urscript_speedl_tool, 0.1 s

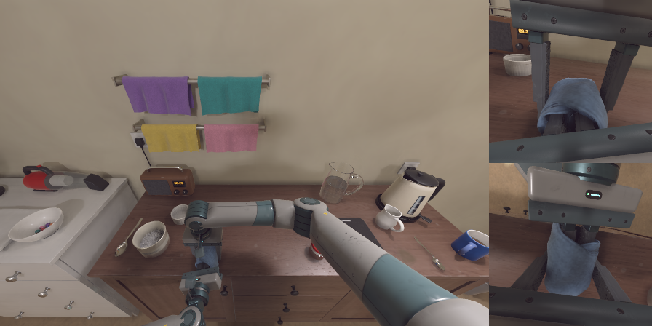R -142 676 318, 0 100 0, -100 0 -1, 74. L -144 666 357, -1 21 98, 96 -26 6, 12. Base. Head 0 35. Camera 803, 0 58 82, 100 0 0

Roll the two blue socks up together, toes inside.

speedl(in_tool([0.000, 0.000, 0.000, 0.00, 0.00, 0.00]), a=5) # right
rq_move(107) # right
speedl(in_tool([0.002, 0.001, -0.025, 0.00, 0.00, 0.00]), a=5) # left
rq_move(230) # left
set_base([0.000, 0.000, 0.00])
set_head([0.00, 0.00])
